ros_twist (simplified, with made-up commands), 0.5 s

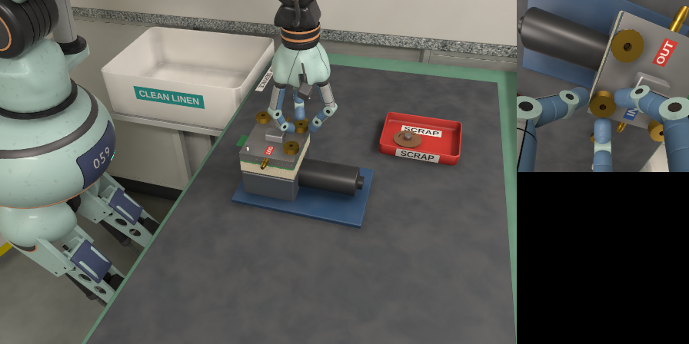R 489 -16 137, 1 0 -100, -96 29 -1, 29, tips 0 -23 146, 18 10 145, -20 12 147. Base. Camera 595 -674 603, -21 73 -66, 97 23 -6

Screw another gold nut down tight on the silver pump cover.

twist: {linear: {x: 0.000, y: -0.001, z: -0.002}, angular: {x: 0.00, y: 0.01, z: 0.05}}
gripper: {position: 0.021}
thumb: {thumb_x: 0.000, thumb_y: 0.008, thumb_z: -0.001}
index: {index_x: -0.007, index_y: -0.005, index_z: 0.001}
middle: {middle_x: 0.010, middle_y: -0.006, middle_z: 0.000}
cmd_vel: {linear: {x: 0.000, y: 0.000}, angular: {z: 0.000}}
